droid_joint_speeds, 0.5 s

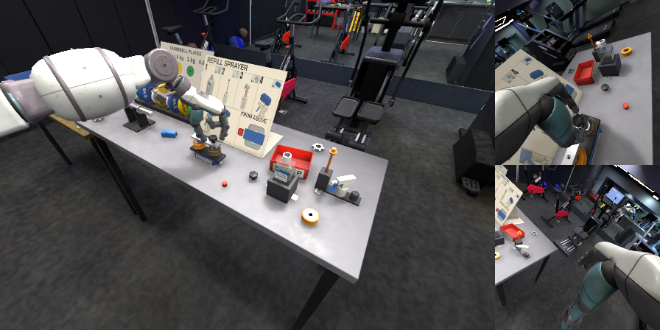R joints 80 105 -16 126 -79 80 -148, 481 -459 1270, 0 1 -100, 100 -1 0, 119, tips 21 -14 152, 30 130 154, 6 130 155. L joints 111 60 -83 92 107 -59 -37, 776 289 962, 1 0 -100, -45 89 0, 23, tips 22 -28 153, 23 -89 155, 8 -54 93. Torso joints 412. Base. Head 15 42. Camera 227 22 1371, 72 19 -67, 26 -97 0

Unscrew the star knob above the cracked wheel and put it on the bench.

[-0.01, -0.01, 0.01, 0.00, -0.01, 0.00, 0.00, 0.00, 0.000, 0.000, 0.000, 0.000, 0.000, 0.000, 0.000, 0.000, 0.000, 0.00, 0.00, 0.00, -0.01, 0.00, 0.00, 0.00, 0.81, 0.000, 0.000, 0.000, 0.000, 0.000, 0.000, 0.000, 0.000, 0.000, 0.000, 0.000, 0.000, 0.000, 0.00, 0.00]
